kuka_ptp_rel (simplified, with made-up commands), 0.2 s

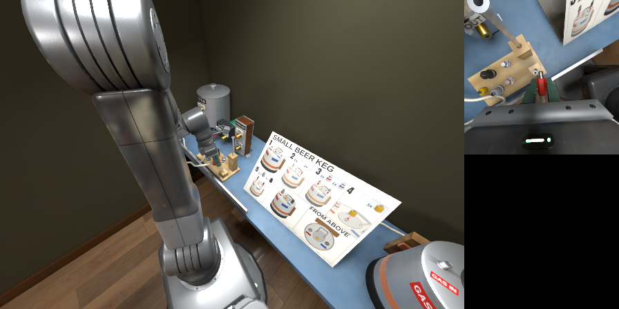R joints 16 19 113 -19 53 99, 340 -207 890, -14 -24 -96, -97 22 9, 19. Torso joints 367. Base. Camera -99 -39 1410, 61 -34 -71, -48 -88 0

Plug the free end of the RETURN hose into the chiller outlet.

PTP_REL {A1 -1.76, A2 2.47, A3 -2.82, A4 -0.91, A5 1.74, A6 -6.10}
GRIP(0.1)
